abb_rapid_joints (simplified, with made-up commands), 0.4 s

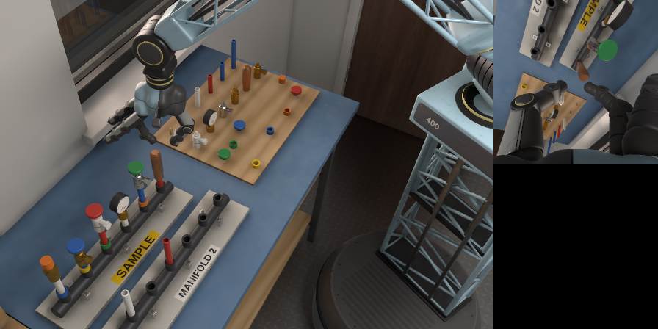R joints 22 45 -21 91 21 44 -14, 665 -443 257, 5 -4 -100, 79 -61 6, 30, tips 0 -28 176, 30 123 159, 0 26 178, -30 125 157. Torso joints 710. Base. Camera 1024 362 1154, -40 -52 -75, -81 59 2
MoveAbsJ [21.8,45.0,-21.0,91.2,21.2,44.0,-13.8], v10, fine, tool0;
g_MoveTo 30.4;
Set_thumb [0.0,-28.0,175.9];
Set_index [30.3,122.8,158.8];
Set_middle [0.0,25.7,178.3];
Set_ring [-30.3,124.9,156.7];
Set_torso [709.7];
Set_base [0.0,0.0,0.0];

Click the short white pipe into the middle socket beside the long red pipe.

MoveAbsJ [31.4,45.5,-18.4,92.0,20.5,42.6,-25.6], v300, fine, tool0;
g_MoveTo 30.7;
Set_thumb [0.0,-27.9,176.0];
Set_index [30.3,125.4,156.2];
Set_middle [0.0,25.6,178.3];
Set_ring [-30.3,124.3,156.4];
